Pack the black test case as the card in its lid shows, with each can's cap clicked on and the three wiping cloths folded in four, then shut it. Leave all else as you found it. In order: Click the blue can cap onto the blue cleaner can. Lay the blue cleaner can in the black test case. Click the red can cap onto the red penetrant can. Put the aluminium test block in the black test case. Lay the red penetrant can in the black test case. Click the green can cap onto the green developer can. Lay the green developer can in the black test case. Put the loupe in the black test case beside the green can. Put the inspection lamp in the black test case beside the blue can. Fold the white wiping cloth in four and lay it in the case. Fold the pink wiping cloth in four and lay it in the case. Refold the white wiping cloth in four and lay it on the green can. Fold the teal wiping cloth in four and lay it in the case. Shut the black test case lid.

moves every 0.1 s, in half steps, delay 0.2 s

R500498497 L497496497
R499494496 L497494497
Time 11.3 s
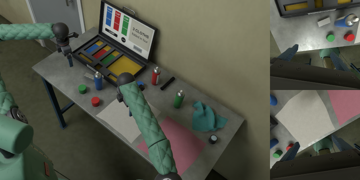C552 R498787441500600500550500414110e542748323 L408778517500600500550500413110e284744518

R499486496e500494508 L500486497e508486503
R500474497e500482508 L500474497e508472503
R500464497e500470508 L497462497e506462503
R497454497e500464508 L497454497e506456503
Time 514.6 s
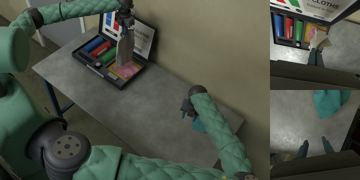C552 R582787425500600500595500467046e590694303 L490751550500600500577499437002e364714529

L452512537
L460514530
L464516526
L473514518
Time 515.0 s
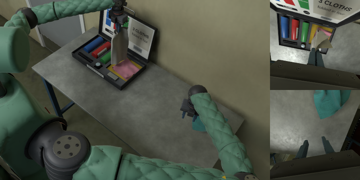C552 R582786425500600500595500467046e590694303 L481754558500600500577500437002e357715529

L481510512
L490504507
hold
hold
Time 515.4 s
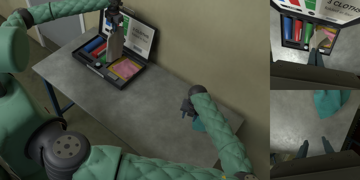C552 R582786425500600500595500467046e590694303 L476757562500600500577499437002e354715528

hold
hold
hold
L496498498
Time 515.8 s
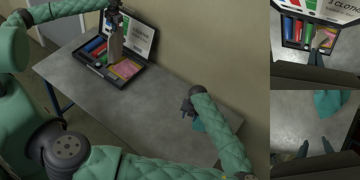C552 R582787425500600500595500467046e590694303 L476757562500600500577500437002e354715528

hold
L500502497
L504506493
L509512489
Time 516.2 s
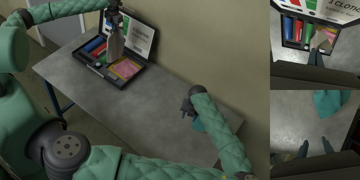C552 R582786425500600500595500467046e590694303 L476757562500600500577500437002e354716528

L512516486
L516518482501500501500e533506500
L519520479503500503500
L522516477504500504500
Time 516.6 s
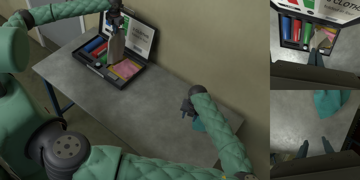C552 R582787425500600500595500467046e590694303 L479760560500600500577500437002e356717528

L523516475504500504500
L525514477504500504500
L523518478
L522520479501500501500
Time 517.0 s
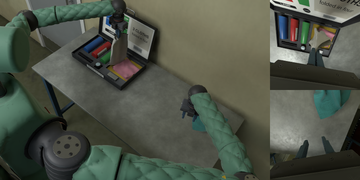C552 R582787425500600500595500467046e590694303 L484765555497600503577504437002e362718528

L519524479
L518526481
L520528481
L519526482
